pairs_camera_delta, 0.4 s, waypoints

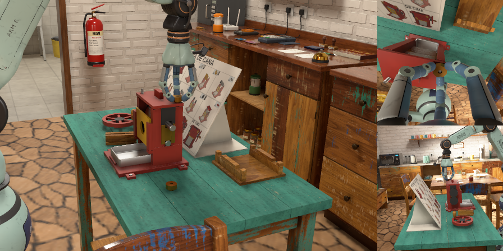R -31 -84 1211, -2 94 34, 13 34 -93, 23, tips 0 -19 147, 17 9 147, -17 11 147. Base. Camera 540, 2 -94 -34

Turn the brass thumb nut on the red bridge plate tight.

position x=-1 y=-1 z=-1 rotation rx=-1.0 ry=+43.1 rz=+15.4 grip=-15 thumb thumb_x=+0 thumb_y=+8 thumb_z=-4 index index_x=-14 index_y=-3 index_z=-6 middle middle_x=+12 middle_y=-8 middle_z=-6 | base forward=+0 left=+0 turn_left=+0.0
